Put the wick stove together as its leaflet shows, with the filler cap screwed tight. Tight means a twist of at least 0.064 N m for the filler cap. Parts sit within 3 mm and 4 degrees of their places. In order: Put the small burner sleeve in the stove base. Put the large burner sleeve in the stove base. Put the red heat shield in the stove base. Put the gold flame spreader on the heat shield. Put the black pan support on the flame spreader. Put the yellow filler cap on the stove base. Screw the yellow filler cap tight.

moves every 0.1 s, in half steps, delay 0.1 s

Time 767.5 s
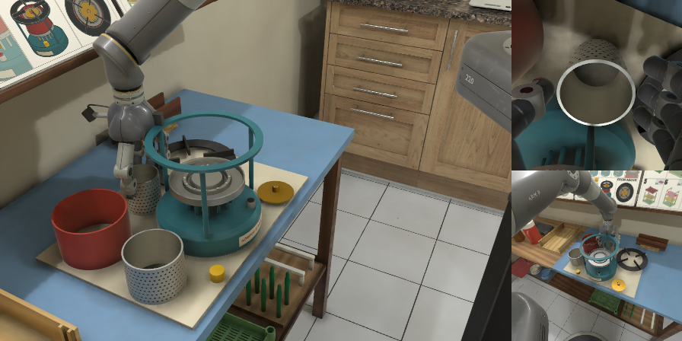C533 R435654479500600500519500598089t500443676i530555678m500555678r470555678e506528440

Rt500505500
Rt500505500
Rt500505500i500495500m500495500r500495500
Rt500505500i500495500m500495500r500495500
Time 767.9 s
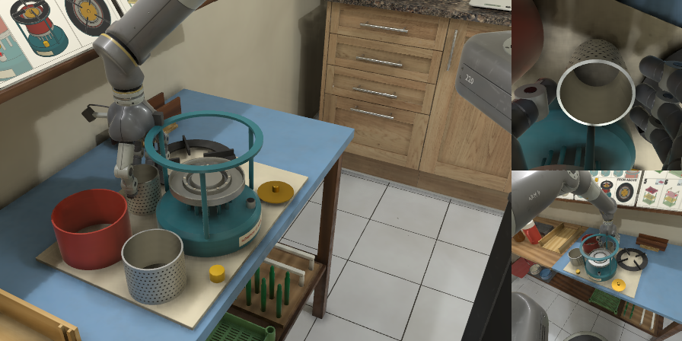C533 R435654479500600500519500598079t500448676i530550678m500550678r470550678e506528440

Rt500505500i500495500m500495500r500495500
R500498502t500499500i500495500m500500499r500495500
Ri500495500r500495500
Ri500495500r500495500
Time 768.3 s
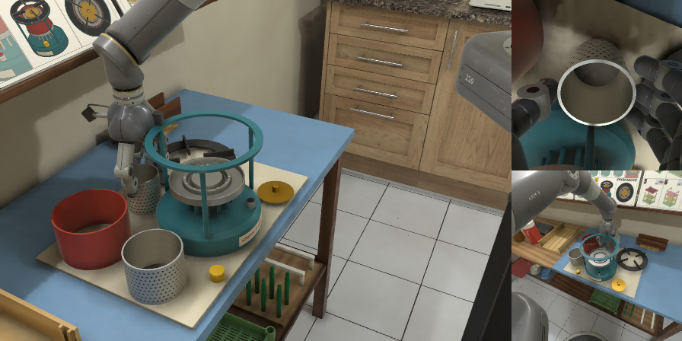C533 R435654479500600500519500598077t500449676i530544678m500549678r470544678e506528440

Ri500495500r500495500
Ri500495500r500495500
Ri500495500r500495500
Ri500494500m500500501r500494500
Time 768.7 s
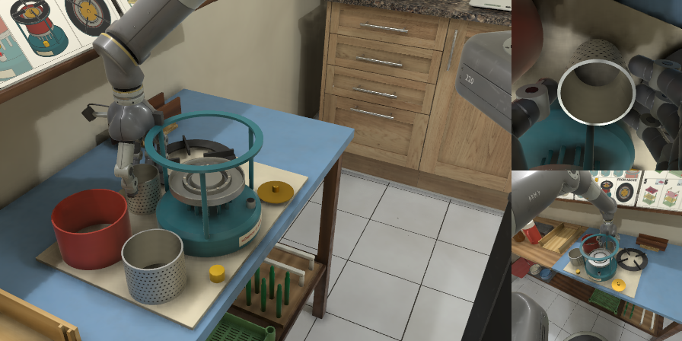C533 R435654479500600500519500598077t500448676i530538678m500549678r470538678e506528440

Ri500494500r500494500
Ri500499500r500499500
Rt500506499i500499499m500497499r500499499
Rt500511499i500497499m500495499r500497499
Rt500514498i500494498m500493499r500494498
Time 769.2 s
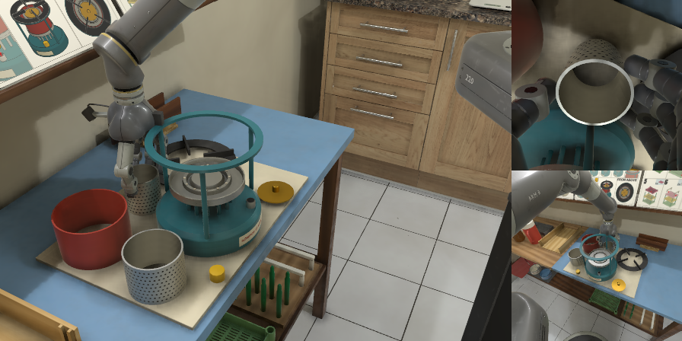C533 R435654479500600500519500598076t500449676i530536678m500548678r470536678e506528440

Rt500512499
R500500500t500513499i500492499m500493500r500492499
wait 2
R498488502
R496478504502500502500
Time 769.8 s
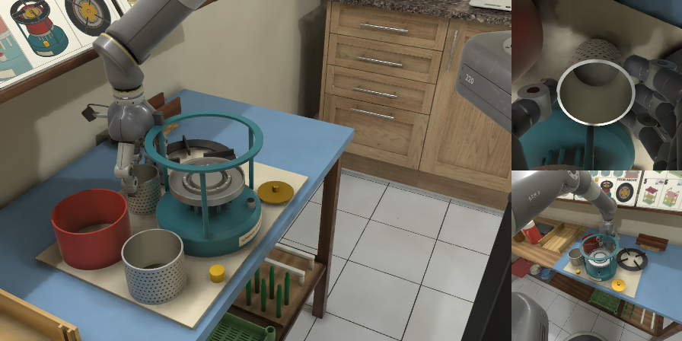C533 R435653479500600500519500598073t500450676i530535678m500547678r470535678e507528440

R496470500502498504500
R499464494503498506500
R497450486505498508500
R498436476507498513500
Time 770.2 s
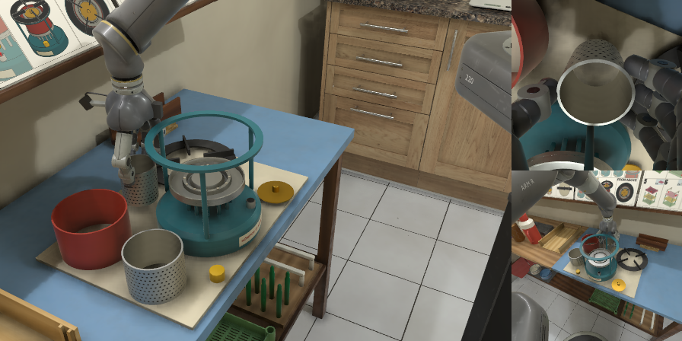C533 R434645478495600502518498598073t500450676i530535678m500547678r470535678e507517437

R497420468507498515500
R497410466507498513500
R493402471
R490398479
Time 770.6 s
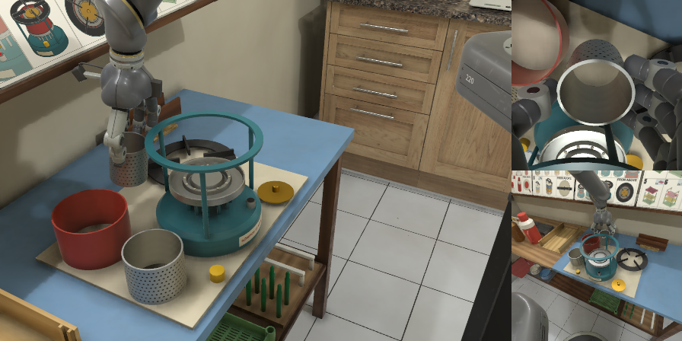C533 R433625471485599507517495598073t500450676i530535678m500547678r470535678e512497429

R491396489498500496500
R494398495495500493500
R504412498495502492500
R516430499495502490500
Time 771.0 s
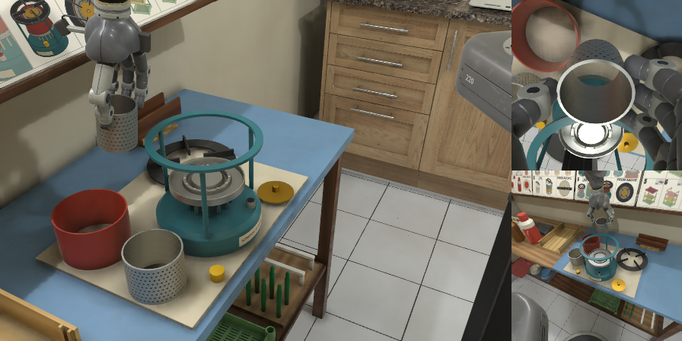C533 R432603469489599505517497598073t500450676i530535678m500547678r470535678e517486426

R528450496495500490500
R543464494497500492500
R565478492497502492500
R581490489497502492500
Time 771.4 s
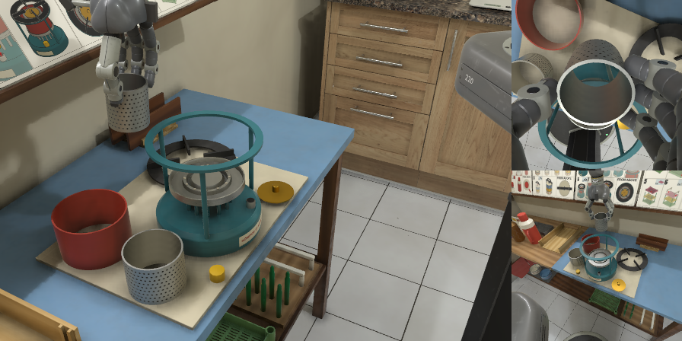C533 R442595468495600502518499598073t500450676i530535678m500547678r470535678e522478425

R593508488497500492500
R599522489499500494500
R595534488499500494500
R585542489
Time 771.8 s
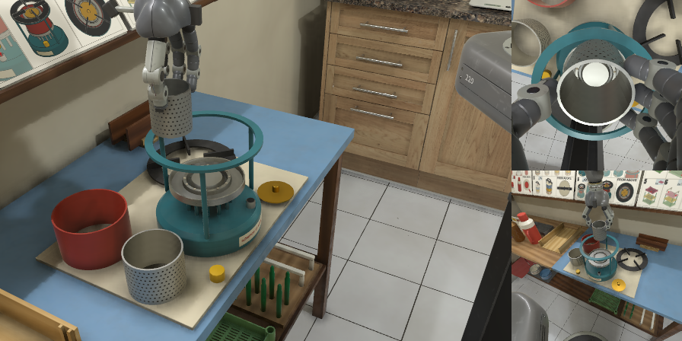C533 R464599464499600500518500598073t500450676i530535678m500547678r470535678e530468423

R559540493498500496500
R534532497
R514518499
R504506498
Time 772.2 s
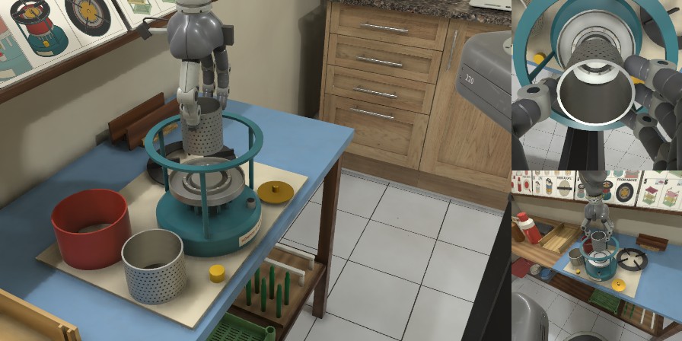C533 R472606463500600500518500598073t500450676i530535678m500547678r470535678e531468424

hold
hold
R500516500
R502536498e487516511
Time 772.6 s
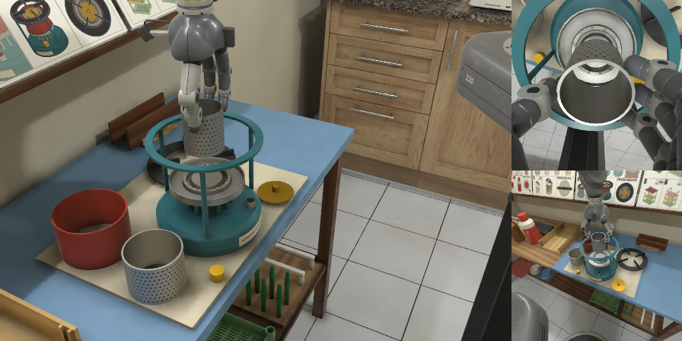C533 R473608463500600500518500598073t500450676i530535678m500547678r470535678e530469424

R502552498e479524514
R502558500e475530512
R500552500e479528510
R500540500e483522509
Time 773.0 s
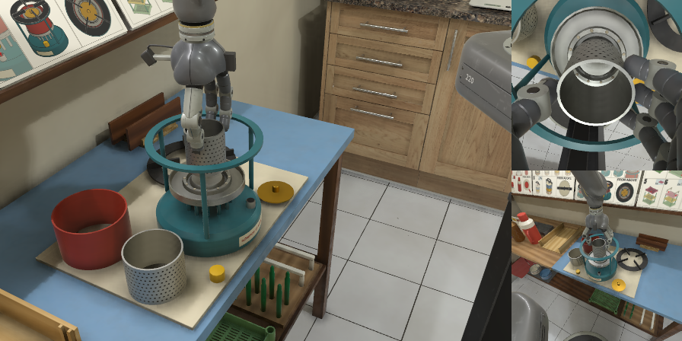C533 R473620463501600500518500598073t500450676i530535678m500547678r470535678e525475427

R500526500e489516507
R500520500
R500518500
R500516500
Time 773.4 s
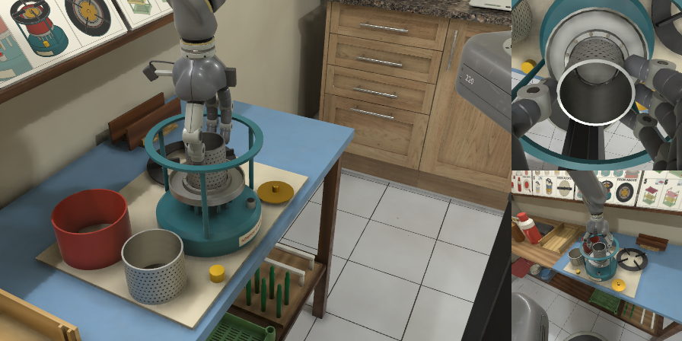C533 R473626463501600500518500598073t500450676i530535678m500547678r470535678e522478429

R500508500
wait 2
R500502500t500510499i500495499m500495499r500495499
Rt500503500i500498500m500498500r500498500
Rt500499500i500501500m500501500r500501500
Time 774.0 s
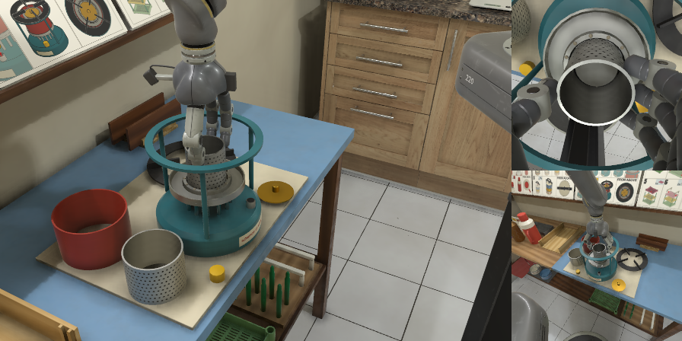C533 R473627463500600500518500598075t500449676i530536679m500547678r470536679e522479429

Rt500498500i500502500m500502500r500502500
Rt500497500i500504500m500504500r500504500
Rt500496500i500505500m500505500r500505500
Rt500491500i500516500m500508500r500516500
Rt500494500m500504500
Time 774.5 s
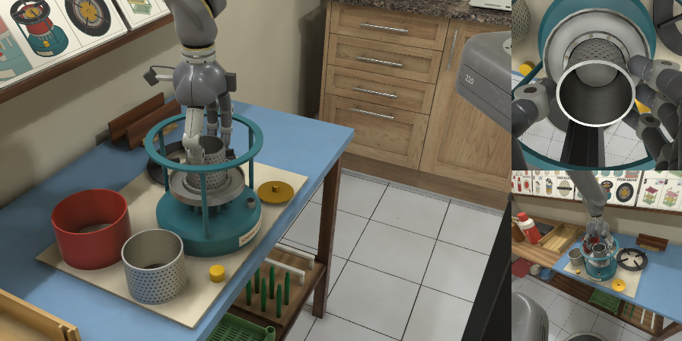C533 R473627463500600500518500598084t500445676i530542679m500552678r470542679e522479429

Rt500499500m500501500
Rt500503500i500504499r500504499
R500496500t500503500
R500482500m500499500
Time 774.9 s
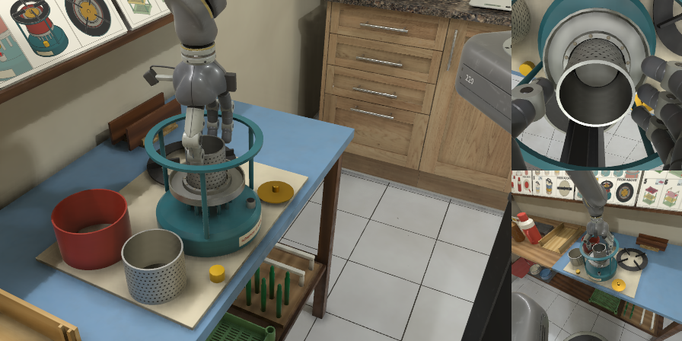C533 R473627463500600500518500598087t500444676i530553678m500554678r470553678e522479429

R500464500
R500444500
R502436500
R502446500
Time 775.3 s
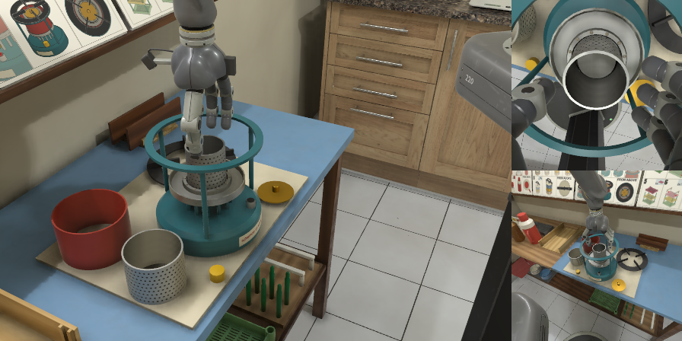C533 R473615463500600500518500598086t500444676i530553678m500553678r470553678e527472426

R500464500
R498482500
hold
hold
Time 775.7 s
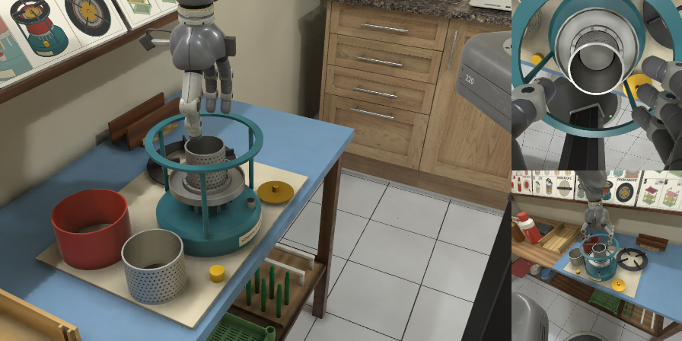C533 R473610463500600500518500598086t500444676i530553678m500553678r470553678e529469425

hold
R493502483502502500500t500492500i500509500m500508500r500509500
R485504461502504502500t500484500i500517500m500517500r500517500
R477502438502508504500t500476500i500524500m500521500r500524500
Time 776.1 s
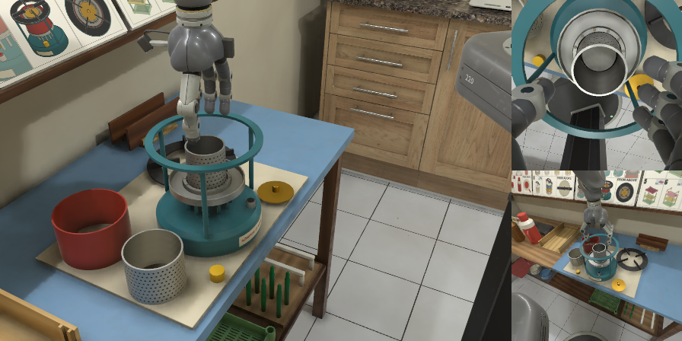C533 R471611459500600500519500598098t500439676i530560678m500560678r470560678e528470422

R473500421502514504500t500482500m500518500
R470498411503518506500t500488500
R468496407503518506500t500494500
R468496407503518506500
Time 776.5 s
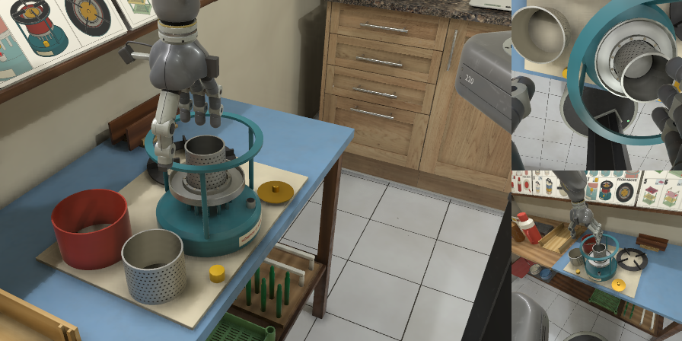C533 R464610440496600503532499595134t500421676i530578678m500578678r470578678e528469409

R466500409505518507500r500501500
R466506411505518507500
R468510411505518507500
R470518425505516507500
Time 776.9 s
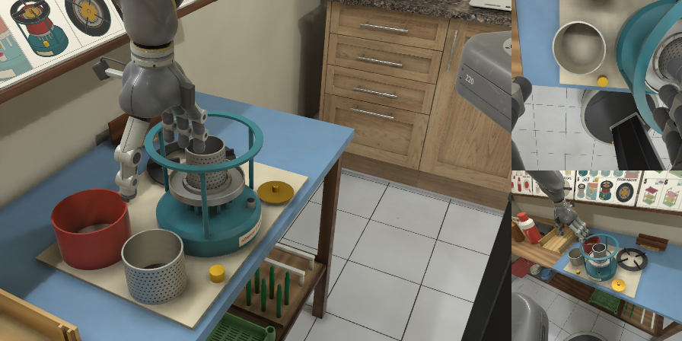C533 R456611420492599508545497589136t500419676i530578678m500578678r470579678e528473392

R477530442503516506500
R482546456501516508500
R487560469503514508500
R494572479503516508500
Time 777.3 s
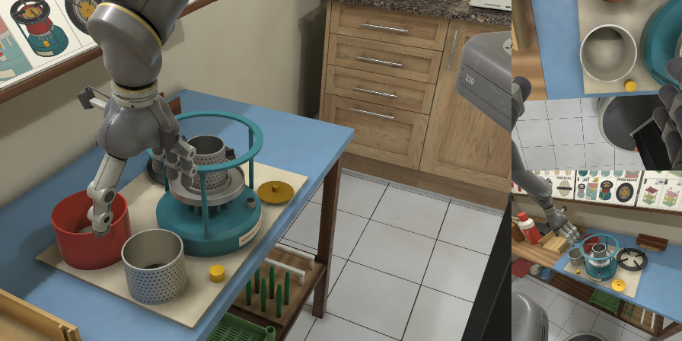C533 R452621410488599512556497583136t500419676i530578678m500578678r470579678e525482382

R501580492501518508500e473548486
R505580510501516508500e472546500
R508574525501514508500
R508556523501508506500
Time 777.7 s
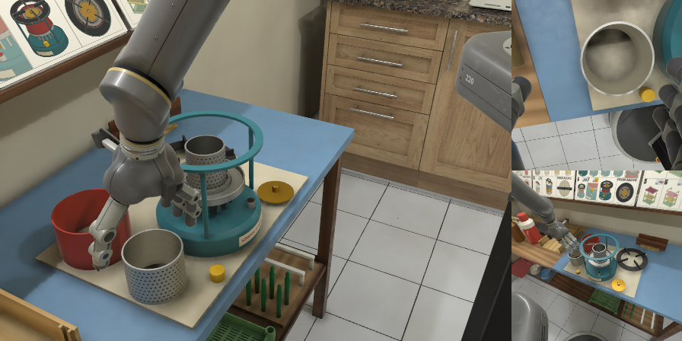C533 R452639411485598515567499575136t500419676i530578678m500578678r470579678e519493380

R504536518500504504500
R501516512500502502500
hold
R500500500
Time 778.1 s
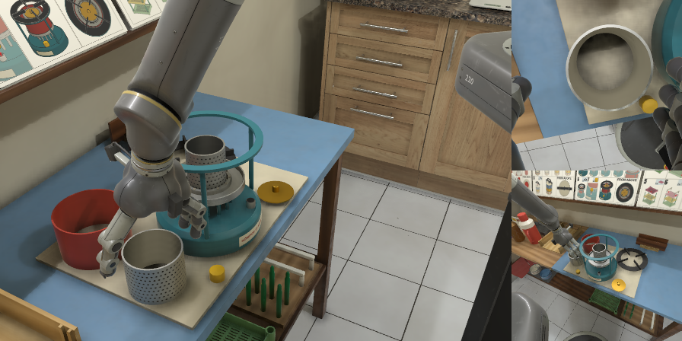C533 R452644414483597516568500573136t500419676i530578678m500578678r470579678e517496381

hold
R500504502t500505500i500496500m500497500r500496500
R501516508t500506500i500495500m500496500r500495500
R501530516i500495500r500495500
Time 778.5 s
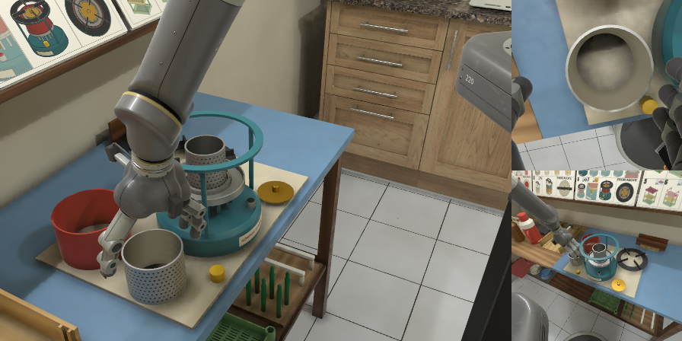C533 R453645414483597516568500573130t500422676i530575678m500576678r470576678e516497382

R498536522i500495500m500496499r500495500
R498538522t500501499i500496500m500496499r500495500
R501530516t500502500m500496500
R499520512t500503499
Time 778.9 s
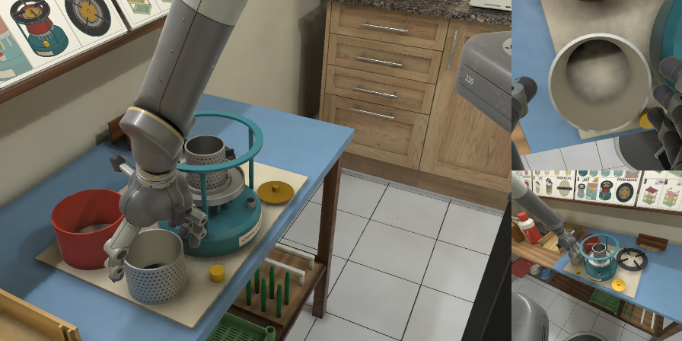C533 R453653418484597516568500573123t500425676i530570678m500571678r470570678e512502386

R499510506t500499500i500499500
Rt500503500i500497500m500497500r500497500
Rt500502500i500499500m500499500r500500501
R500500500r500501500
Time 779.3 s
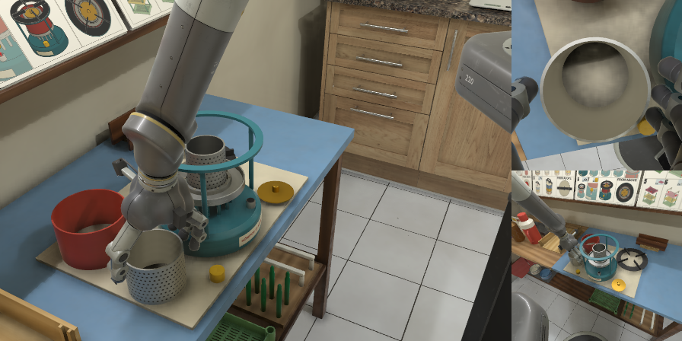C533 R452655419483597516568500573118t500428676i530569678m500569678r470569678e511503387

Rt500504500i500495500m500496500r500495500
Rt500505500m500495500r500496500
Ri500494500m500495500r500495500
Rt500504500i500494500m500495500r500495500
Ri500494500m500495500
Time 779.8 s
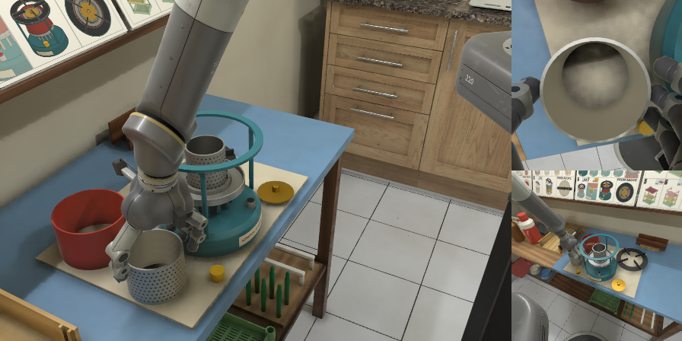C533 R452655419483597516568500573109t500432676i530563678m500564678r470565678e511503387

Rt500503500i500494500m500495500r500495500
Rt500504500i500494500m500495500r500495500
Rt500504500i500494500m500500501r500495500
Rt500499500i500494500m500501500r500495500
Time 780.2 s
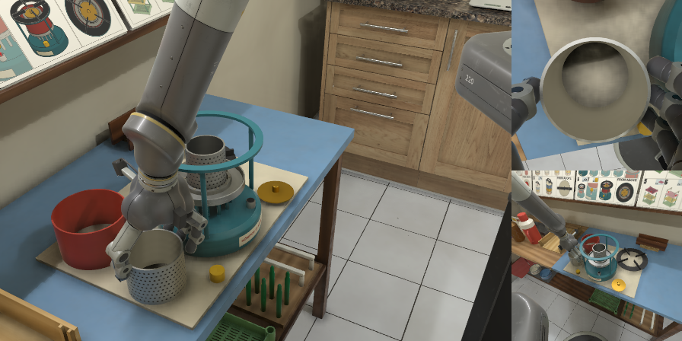C533 R452655419483597516568500573104t500434676i530556678m500561678r470559678e511503387

Rt500499500i500495500r500495500
Ri500499500r500495500
Rr500495500
Rt500505500i500499500r500499500
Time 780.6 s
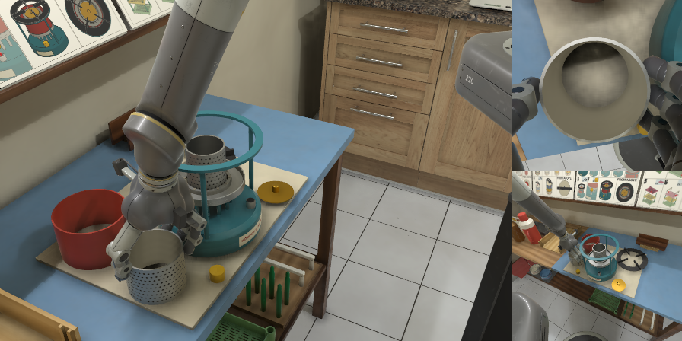C533 R452655419483597516568500573106t500433676i530553678m500562678r470554678e511503387

Rt500510500i500497500m500497500r500499500
Rt500515500i500494500m500495500r500496500
Rt500516500i500492500m500493500r500493500
hold
Ri500490500m500492501r500491500
hold
Ri500491500
hold
R498496500
R492482495
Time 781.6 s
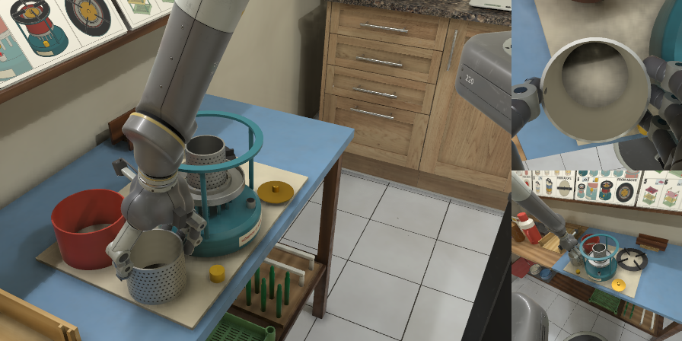C533 R452655419483597516568500573101t500436675i530553678m500560678r470554678e511503387

R487464489
R484444480
R482428474502500498500
R488420477
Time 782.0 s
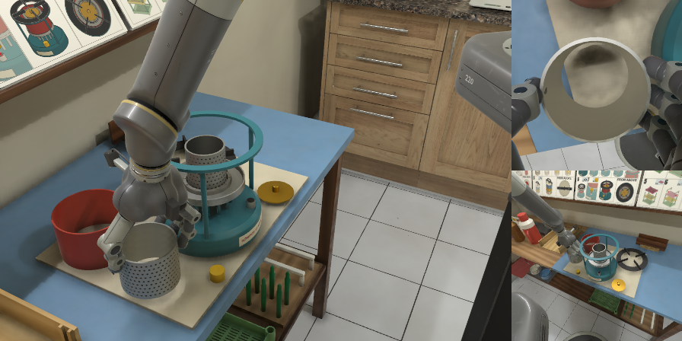C533 R449645416483597516568500573101t500436675i530553678m500560678r470554678e516497381

R495418486
R502412502
R505404512e535432513
R508402521498500500500e538430519
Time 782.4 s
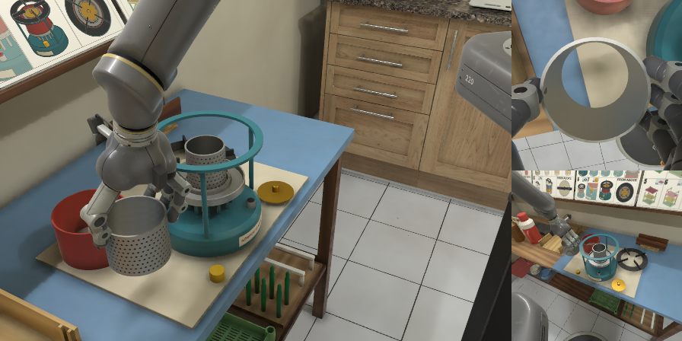C533 R449626414484597516568499573101t500436675i530553678m500560678r470554678e524484380

R512404525498500500500e541436516
R516412527e541442516
R517420530
R519438536
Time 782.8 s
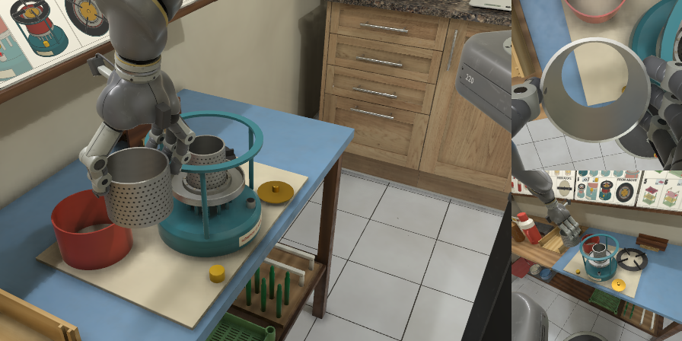C533 R452605420483597515568500574101t500436675i530553678m500560678r470554678e533470384

R520454542
R525470554
R530480565
R537492578
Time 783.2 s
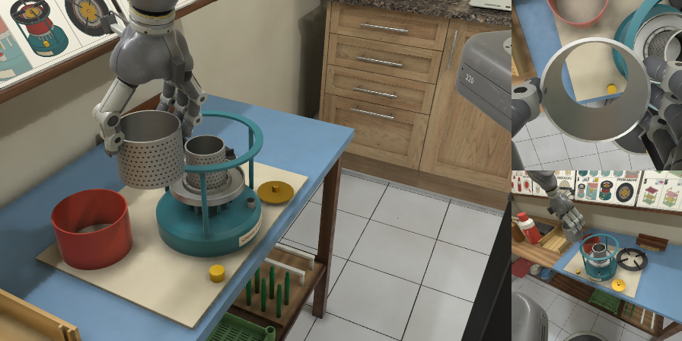C533 R457596430483597515568500574101t500436675i530553678m500560678r470554678e538464390

R543500586
R544506590
R542510588
R537516576
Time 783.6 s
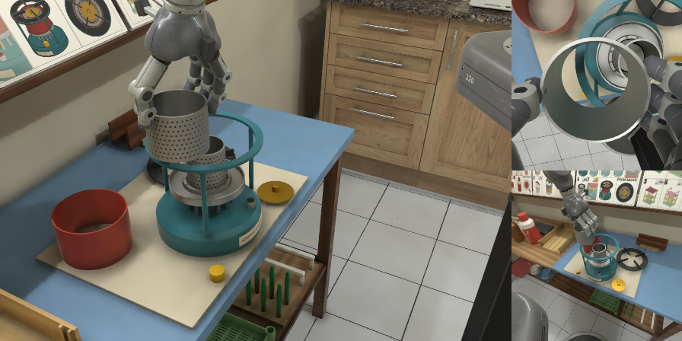C533 R467596449483597515568500574101t500436675i530553678m500560678r470554678e538460402

R531518563
R522520544
R514518527
R507510513
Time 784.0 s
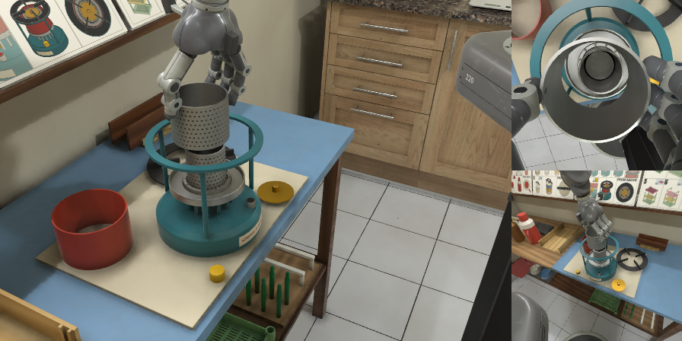C533 R473601462484597515568500574101t500436675i530553678m500560678r470554678e537461410

hold
hold
R500516500
R500536500
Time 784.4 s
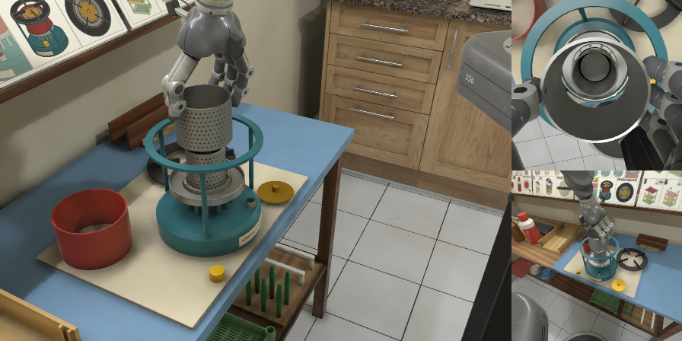C533 R474602463483597515568500574101t500436675i530552678m500560678r470554678e536462411

R500550500
R500558498502500500500
R500562498
R500560498
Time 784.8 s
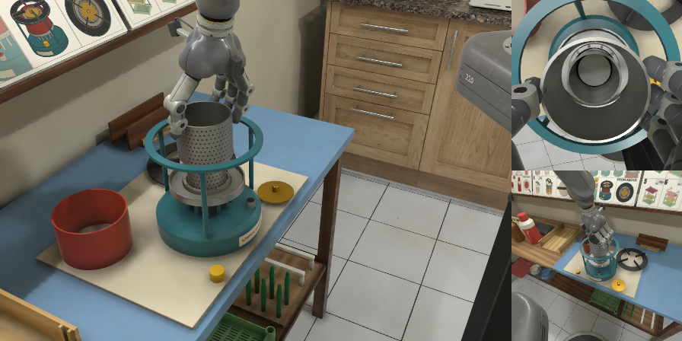C533 R474614463484597516568499574101t500436675i530552678m500560678r470554678e529469414

R500546500
R500530500
R502520500
R502518500
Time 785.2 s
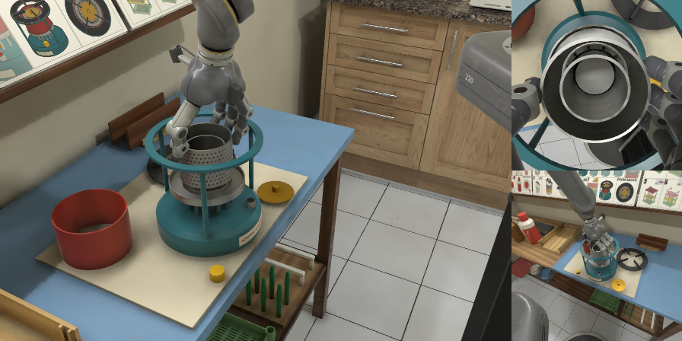C533 R473624463484597516568499574101t500436675i530552678m500560678r470554678e524473417

R500518500
R500516500
R500508500
hold
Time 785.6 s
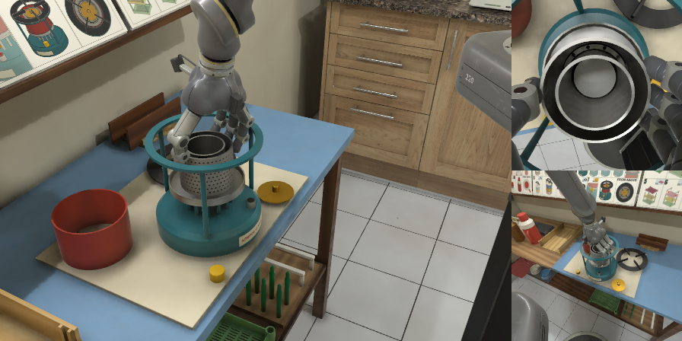C533 R474627463484597516568499574101t500436675i530553678m500560678r470554678e523475419

R500502500
hold
R500500500
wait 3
Rt500513501i500493500m500494500r500493500
Rt500506501i500497500m500498500r500497500
Rt500499500i500501500m500501500r500501500
Rt500498500i500502500m500502500r500502500
Rt500497500i500503500m500503500r500503500
Rt500496500i500504500m500504500r500504500
Rt500493500i500512500m500508500r500511500
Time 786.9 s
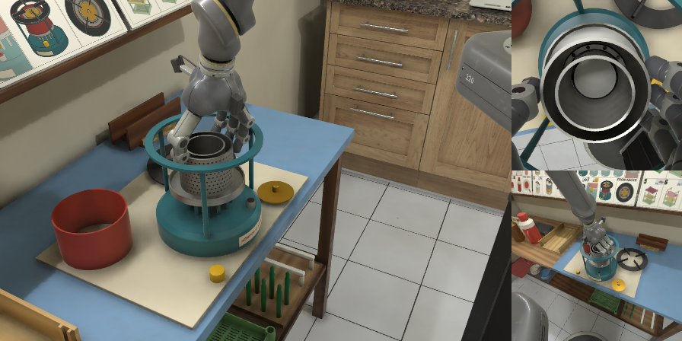C533 R474627463484597516568499574108t500433676i530556678m500564678r470557678e523475419

Rt500497500m500505500
Rt500499500m500501500
Rt500501500
Rt500501500
hold
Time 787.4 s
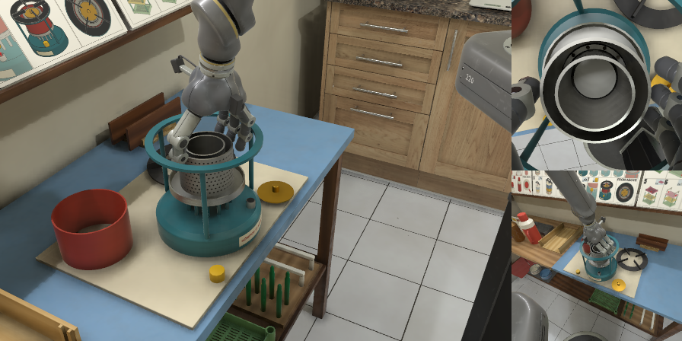C533 R473627463484597516568499574113t500431676i530566678m500567678r470566678e523475419

hold
R500488500
R500474500
R502458500
R502446498
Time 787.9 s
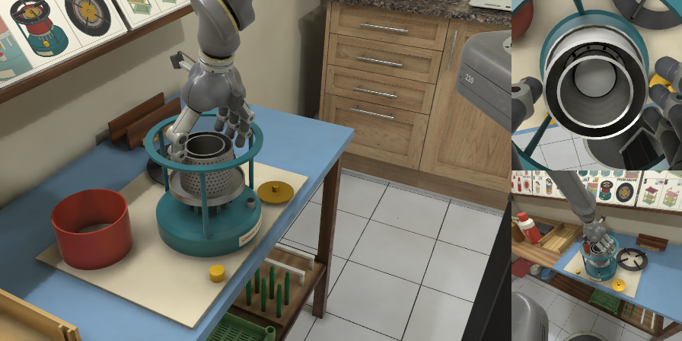C533 R474623463484597516568499574113t500431676i530566678m500567678r470566678e526472416

R500450500
R498466500
R498482500
hold
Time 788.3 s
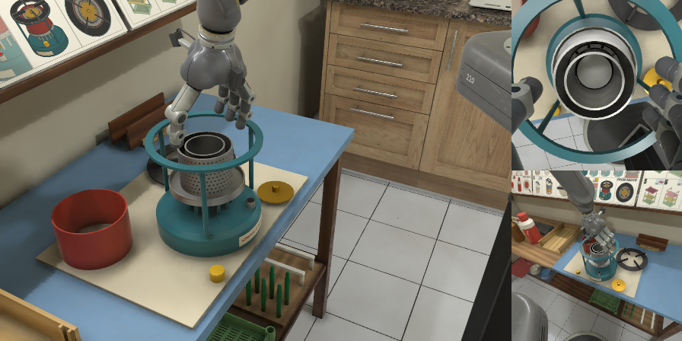C533 R474614463483597516568499574113t500431676i530566678m500567678r470566678e530467413

hold
hold
R482494494500498500500t500497500i500503500m500503500r500503500
R461488487498496500500t500489500i500512500m500511500r500512500
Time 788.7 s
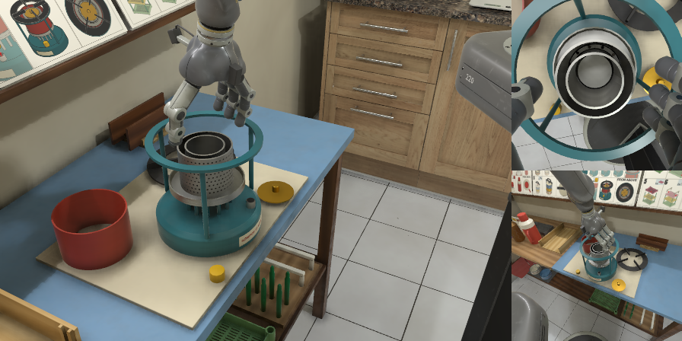C533 R472613462483597516567499574114t500430676i530567678m500567679r470567678e530468412

R438486476498490498500t500484501i500517500m500519500r500517500
R418488469498484496500t500482501i500516500m500518499r500516500
R409492464499482494500t500488501m500512500
R405496461499480494500i500508500m500506500r500508500
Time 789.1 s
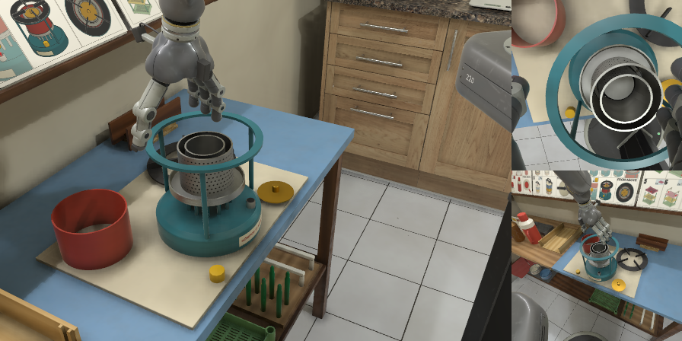C533 R455611456485598513559498581152t500412677i530586678m500588678r470586678e524474408

R405498461499478494500t500495499
R407500462499478494500
R411506464499480494500
R419512465500480496500
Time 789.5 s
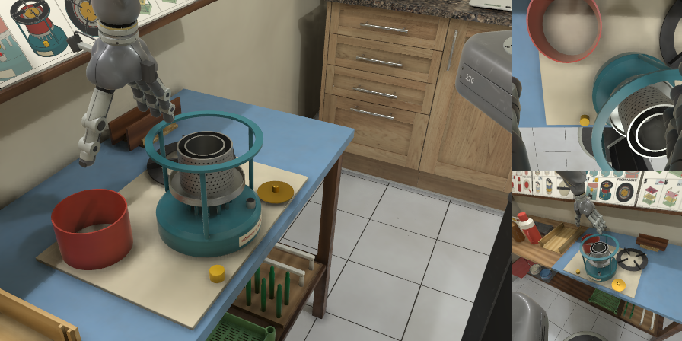C533 R434611448489599510545496589152t500407676i530591678m500591678r470591678e515487406

R434522470500480498500
R454532476498482498500
R474548482498484500500
R487564487496486500500
